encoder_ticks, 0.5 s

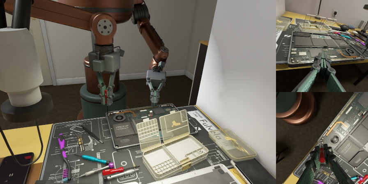R joints -16 51 -34 120 30 -76 -50, 254 -377 87, 0 -1 -100, 100 2 0, 12. L joints 17 -1 -48 53 110 -27 72, 402 -226 34, 24 -91 -33, -97 -26 0, 0. Torso joints 633. Camera 570 -888 422, -31 84 -45, 93 36 3
1870,2634,1662,3417,2388,1188,1482,12,2246,2039,1500,2651,3303,1738,2870,0,633

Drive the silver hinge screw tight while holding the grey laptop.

2019,2804,1422,3429,2424,1334,797,0,2248,2040,1494,2649,3298,1744,2877,0,632
